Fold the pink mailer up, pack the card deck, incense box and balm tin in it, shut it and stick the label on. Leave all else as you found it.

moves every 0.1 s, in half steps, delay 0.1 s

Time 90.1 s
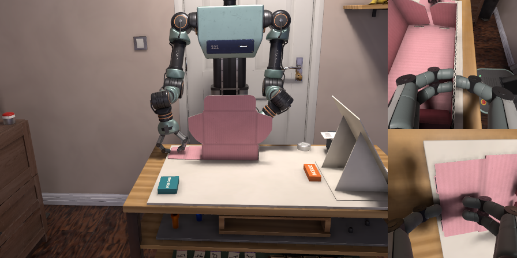C518 R474645603518598498598481489031t500474630i512523630m488522630e472592683 L547635613431572506509501600000t500510628i512495630m488495630e594596688

Rt500504499
hold
Rt500506499
R508500501t500507499
R506496501499500494500t500508499
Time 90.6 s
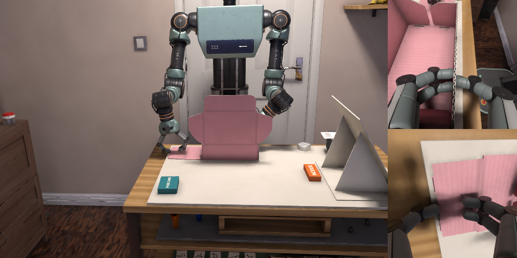C518 R474644603518598498598482489034t500472630i512523630m488523631e472592683 L547635613431572506509501600000t500510628i512495630m488495630e594596688

R504490500499500490500
R504482500498500486500t500509498
R506476501498500480500
R510470501497500473500t500509497
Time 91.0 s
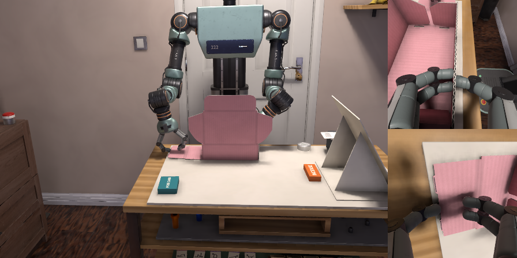C518 R474642603525597497596475489032t500474631i512523630m488523631e470592683 L547635613431572506509501600000t500510628i512495630m488495630e594596688

R514466500496500467500t500509496
R518462500494500463500
R522462499497500461500
R530462498496500463500
